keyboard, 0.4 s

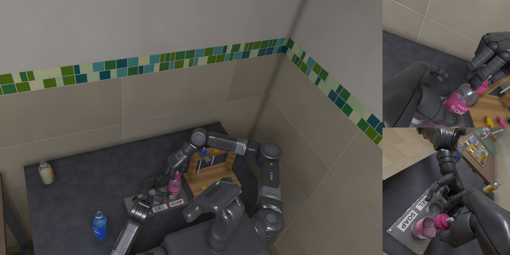R 95 1222 879, 1 100 -1, -85 0 -53, 27, tips 15 23 125, 24 65 125, 7 64 125, -10 43 56, -22 42 51. L 46 1268 847, 75 44 50, 55 0 -83, 80, tips 15 1 124, 24 -94 126, 6 -94 125, -10 -40 66, -21 -39 59. Base. Camera 1382, 10 71 69, 99 -13 0

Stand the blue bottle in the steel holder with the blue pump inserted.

R> a2 r1 q10 x15 thumb 1 4 -2 index 0 -2 -1 middle -1 -2 -1 L> a1 x1
